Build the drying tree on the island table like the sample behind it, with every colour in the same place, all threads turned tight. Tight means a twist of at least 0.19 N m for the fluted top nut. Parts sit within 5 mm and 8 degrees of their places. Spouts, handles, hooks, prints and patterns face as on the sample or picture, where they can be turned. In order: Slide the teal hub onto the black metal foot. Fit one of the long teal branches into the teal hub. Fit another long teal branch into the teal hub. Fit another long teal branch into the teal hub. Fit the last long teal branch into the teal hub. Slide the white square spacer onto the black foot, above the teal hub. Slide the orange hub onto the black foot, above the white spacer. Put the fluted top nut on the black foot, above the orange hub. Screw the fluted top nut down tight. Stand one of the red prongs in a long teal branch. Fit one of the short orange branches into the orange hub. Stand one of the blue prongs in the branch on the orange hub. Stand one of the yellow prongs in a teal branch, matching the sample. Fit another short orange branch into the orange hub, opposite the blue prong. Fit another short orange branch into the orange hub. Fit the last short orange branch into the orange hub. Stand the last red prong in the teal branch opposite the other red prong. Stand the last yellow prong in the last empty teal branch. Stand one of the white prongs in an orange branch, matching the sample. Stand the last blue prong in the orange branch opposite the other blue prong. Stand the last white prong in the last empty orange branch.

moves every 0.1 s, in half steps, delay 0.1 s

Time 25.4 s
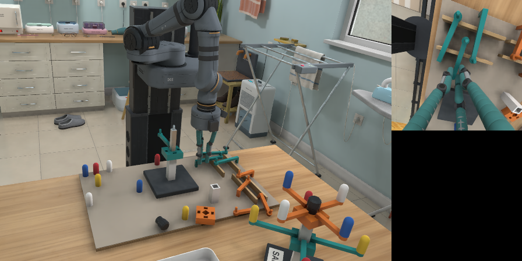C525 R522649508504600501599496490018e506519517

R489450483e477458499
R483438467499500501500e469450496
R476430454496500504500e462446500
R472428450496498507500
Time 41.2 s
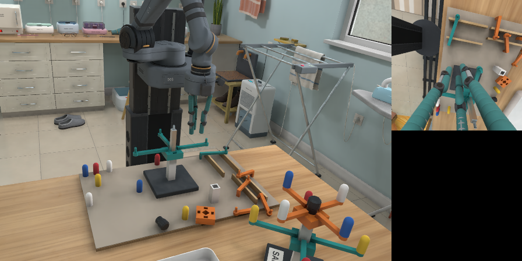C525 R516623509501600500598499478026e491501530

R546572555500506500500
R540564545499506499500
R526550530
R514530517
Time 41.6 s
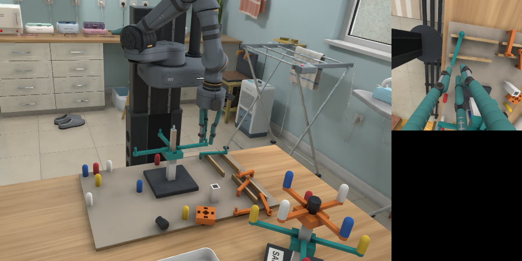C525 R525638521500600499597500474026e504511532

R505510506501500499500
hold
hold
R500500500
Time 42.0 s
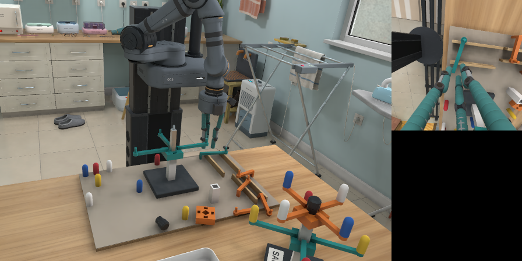C525 R526640522500600499597500474026e505512532

R500510500
R500526500
R500538500
R500540500
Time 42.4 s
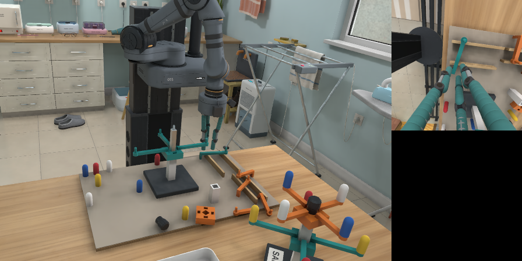C525 R526644522500600499597500474026e508516531

R500530500
hold
hold
hold
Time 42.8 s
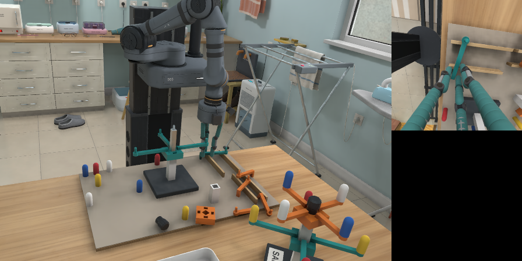C525 R526649522500600499597500474026e510519530

R500500500500500500483
hold
hold
hold
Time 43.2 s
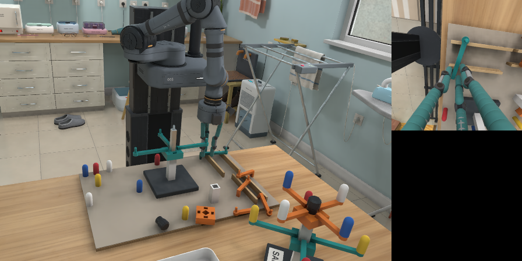C525 R526649522500600499597499474020e510519530

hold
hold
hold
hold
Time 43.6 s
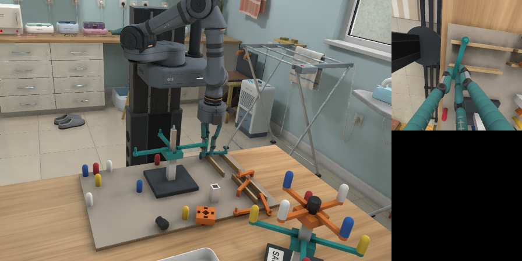C525 R526649522500600499597499474019e510519530

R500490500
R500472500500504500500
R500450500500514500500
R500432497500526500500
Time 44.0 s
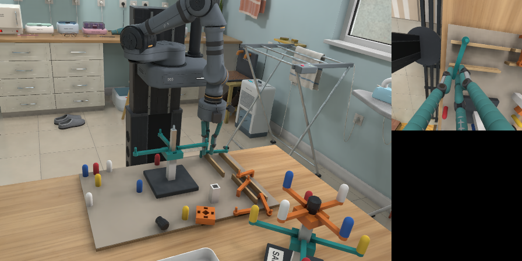C525 R526646522501600499596499473018e508517530

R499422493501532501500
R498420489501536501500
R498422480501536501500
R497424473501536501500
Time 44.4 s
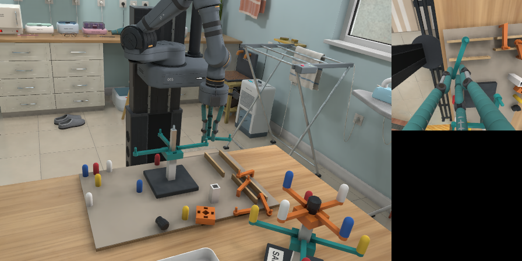C525 R526630520501600499588499452020e499505533

R496428460501536501500
R495434442501536501500
R494446426501536501500
R491464415500536503500
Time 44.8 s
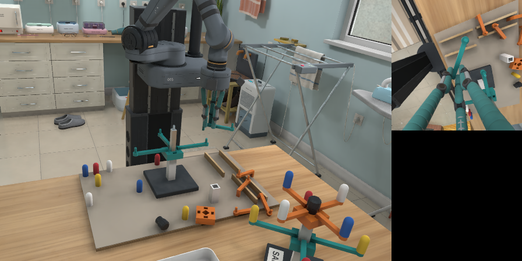C525 R525614512500600501572500430019e490497533

R487478408500536503500
R482486407500536503500e493518457
R473488410500536503500e490518457
R464488415499536501500e484516460
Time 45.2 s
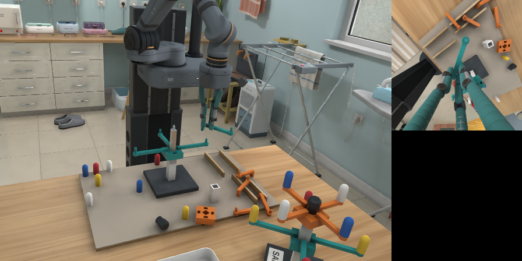C525 R521608490499600502547503412018e487500521

R454490422499536501500
R441494429499534501500
R435498434499534501500
R432506440500534503500
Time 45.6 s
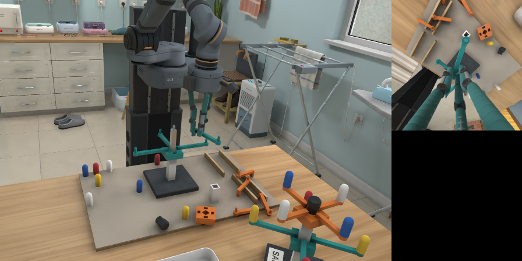C525 R510606473499600503521503402018e482503513

R445522456500532503500
R465544478499528501500
R483548499497522503500
R490538518499518501500
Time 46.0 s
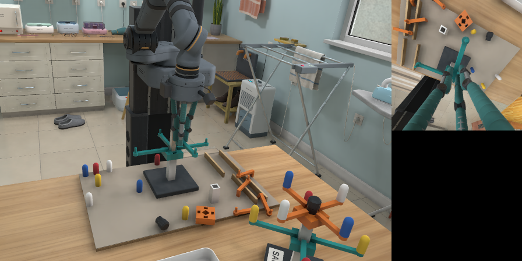C525 R500611466498600504500504400018e479506508

R492522521499512501500
R495508513
hold
hold
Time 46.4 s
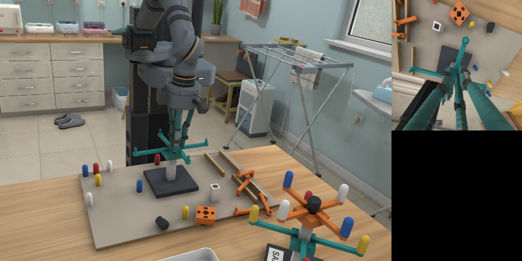C525 R498616469497600503491503400018e479507508

hold
hold
R500506503501500499500
R498514504
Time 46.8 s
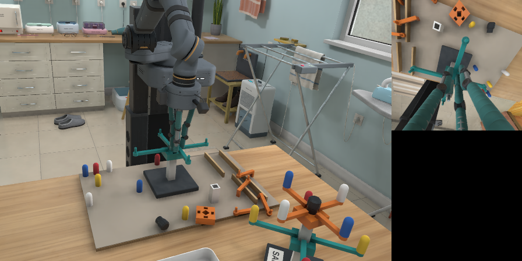C525 R498616469498600503491503400018e479508508

R497516503501502499500
R500514503
R500516500
R501518499497500500500
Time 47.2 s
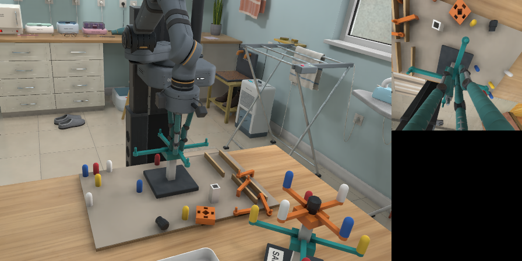C525 R498620469498600504490504401018e479509507

hold
hold
hold
R500512500
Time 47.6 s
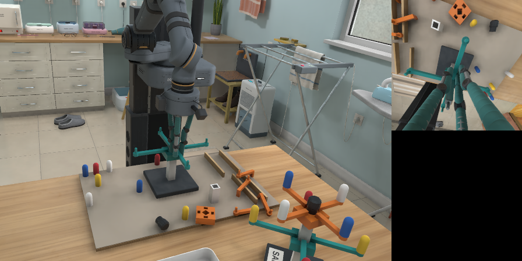C525 R498621469498600503490503401018e479510507

R500520500
R500524500
R500520500
R500510500
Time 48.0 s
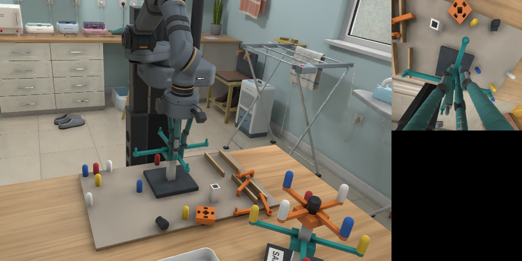C525 R498624469498600504490503401018e479511506

R500502500500498500500
R500500500
hold
hold
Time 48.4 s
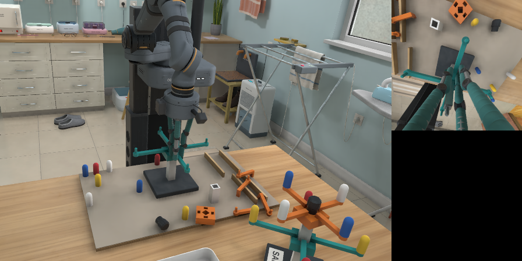C525 R498624469498600504491504400018e479511506

R500500500500500500510
R500500500500500500508
hold
R500500500
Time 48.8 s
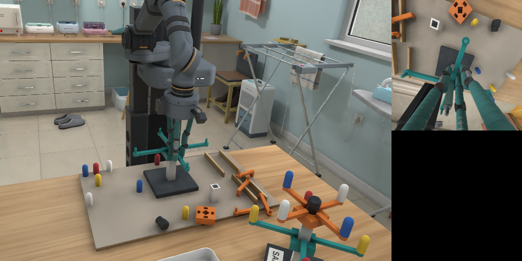C525 R498624469498600504491503400026e479511506

R500490500
R500472500
R514464495500496500503
R540470487500488500500
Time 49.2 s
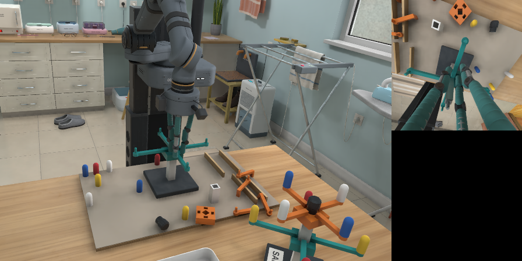C525 R499619469498600503492503400027e479508507

R567488478499478499507e539516488
R589510472499472499500
R593528470499470499505
R590542470497468497500
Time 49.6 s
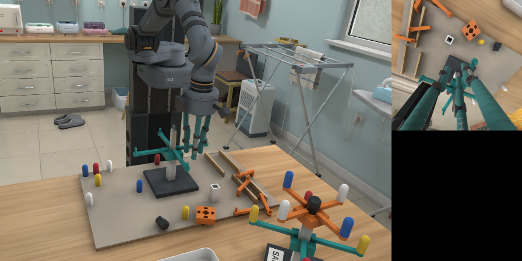C525 R517620464499600503511503401037e491514503

R577556474497470497503
R556566480496474498500
R534566487494480497500
R516556493496484496500
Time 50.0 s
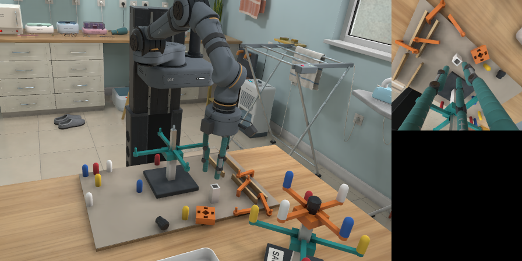C525 R529631460499600501530502404040e500523498

R503536497497490497500
R499516499
R500504500499500499503
R500500500500500500503
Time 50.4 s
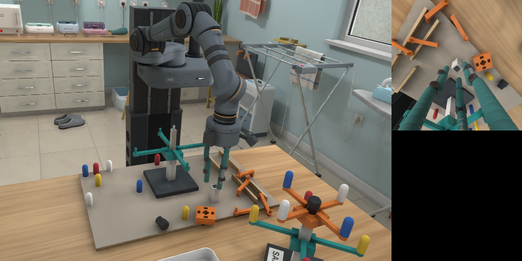C525 R530638459500600500535500406040e503528496

R499498501500500500503
R500500500500500500503
R500500500500500500503
hold
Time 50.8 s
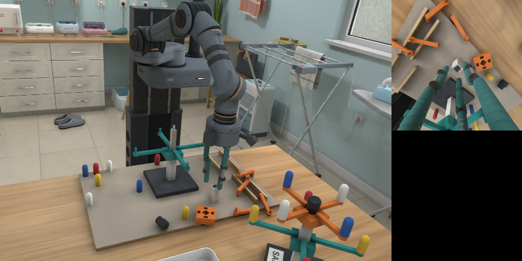C525 R530638459500600500535500406043e503528496

hold
R499516499
R497532500
R500538500
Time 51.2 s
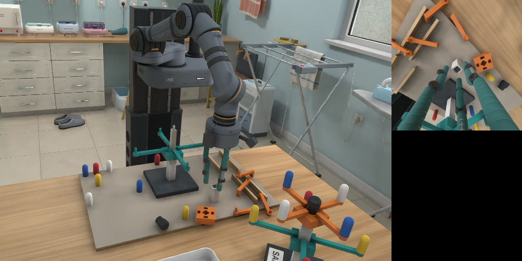C525 R530640459500600500535500406043e503529496

R500534500
R500520500
R500506500
hold
